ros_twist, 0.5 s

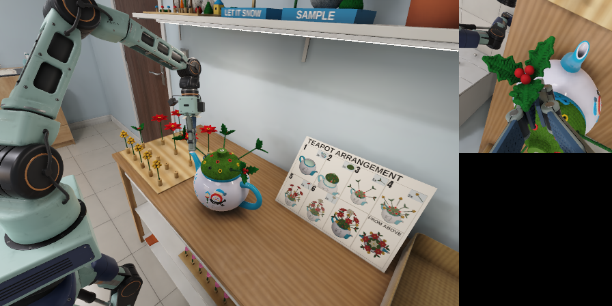R 481 131 239, -18 -30 -94, 69 64 -34, 2. Base. Camera 136 -513 666, 54 65 -53, 78 -62 4

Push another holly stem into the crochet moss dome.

twist: {linear: {x: 0.010, y: -0.018, z: -0.014}, angular: {x: 0.00, y: 0.00, z: 0.00}}
gripper: {position: 0.000}
cmd_vel: {linear: {x: 0.000, y: 0.000}, angular: {z: 0.000}}
